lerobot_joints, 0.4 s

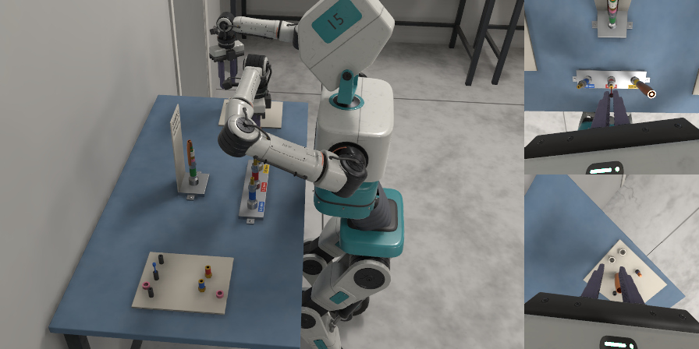R joints 109 52 -108 55 -79 94 -129, 545 -487 960, 0 0 -100, -76 -65 0, 35. L joints 115 15 -84 103 -63 96 -74, 337 4 1047, 0 0 -100, 26 -97 0, 9. Torso joints 306. Base. Camera 78 1370 2008, 13 -77 -62, -98 -18 1
{"right_j1.pos": 109.2, "right_j2.pos": 52.2, "right_j3.pos": -108.2, "right_j4.pos": 54.9, "right_j5.pos": -78.7, "right_j6.pos": 94.3, "right_j7.pos": -129.0, "right_grip.pos": 27, "left_j1.pos": 115.5, "left_j2.pos": 15.0, "left_j3.pos": -83.6, "left_j4.pos": 103.1, "left_j5.pos": -63.0, "left_j6.pos": 96.2, "left_j7.pos": -74.2, "left_grip.pos": 7, "t1.pos": 305.6, "forward.pos": 0.0, "left.pos": 0.0, "turn_left.pos": 0.0}

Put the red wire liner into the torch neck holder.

{"right_j1.pos": 109.2, "right_j2.pos": 52.2, "right_j3.pos": -108.2, "right_j4.pos": 54.9, "right_j5.pos": -78.7, "right_j6.pos": 94.3, "right_j7.pos": -129.0, "right_grip.pos": 27, "left_j1.pos": 114.7, "left_j2.pos": 15.2, "left_j3.pos": -83.9, "left_j4.pos": 103.3, "left_j5.pos": -63.3, "left_j6.pos": 95.8, "left_j7.pos": -74.3, "left_grip.pos": 4, "t1.pos": 305.6, "forward.pos": 0.2, "left.pos": 0.0, "turn_left.pos": 0.0}
